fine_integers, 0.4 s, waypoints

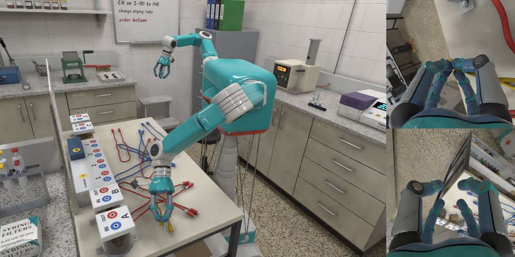R 332 -434 245, 29 0 -96, 0 100 0, 34, tips 0 -24 124, 24 0 123, 0 24 123, -24 0 123. L 463 574 54, 13 70 -71, 63 -61 -49, 4, tips 0 11 119, 2 0 121, 0 -6 122, -16 0 121. Base. Camera 528 1143 649, -24 -87 -44, -97 24 4
33162,-43407,24487,73,28467,51,3379,0,-2364,12371,2350,0,12328,0,2354,12315,-2352,0,12327,46250,57390,5415,-22860,-7503,-4769,362,0,1140,11885,250,0,12050,0,-562,12179,-1585,0,12140,0,0,0

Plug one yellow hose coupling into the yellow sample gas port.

33129,-43396,24497,71,28456,55,3390,0,-2366,12369,2378,0,12354,0,2368,12347,-2380,0,12354,43638,56003,14060,-23105,-11439,-6695,0,0,-1046,10195,-3242,0,8056,0,3225,7888,2214,0,8646,0,-1,2
